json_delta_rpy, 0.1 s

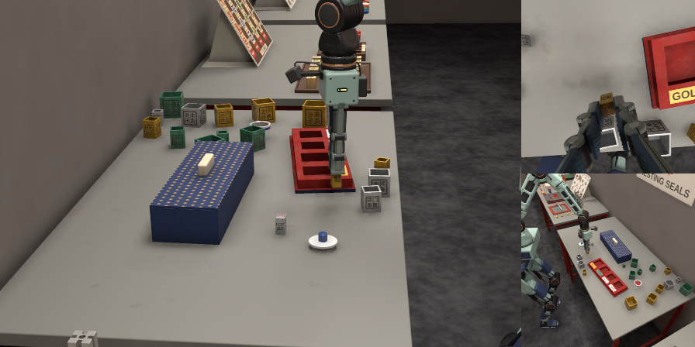R 458 29 93, 1 0 -100, 52 -85 1, 17. Base. Camera -103 1356 614, 45 -82 -35, -88 -47 -3

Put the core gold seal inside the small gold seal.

{"arm": {"position": {"x": -2.9, "y": -22.4, "z": 5.3}, "rotation": {"roll": 0.1, "pitch": -0.1, "yaw": -3.8}, "grip": 0.00}}
